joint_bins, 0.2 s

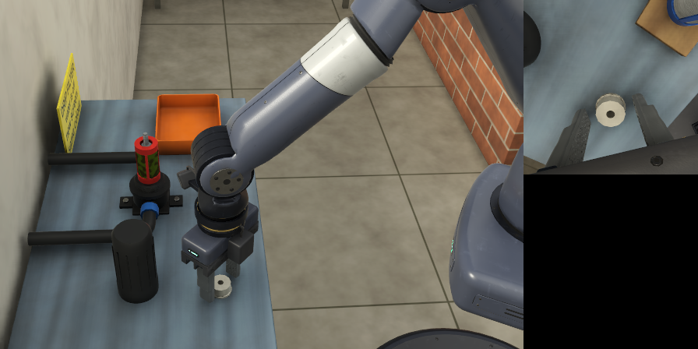R joints -34 53 80 0 47 -132, 475 282 841, 1 0 -100, -23 -97 0, 49. Torso joints 517. Camera 213 832 1569, 27 -71 -65, -92 -39 4

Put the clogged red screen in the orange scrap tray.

131 117 123 127 144 134 130 128
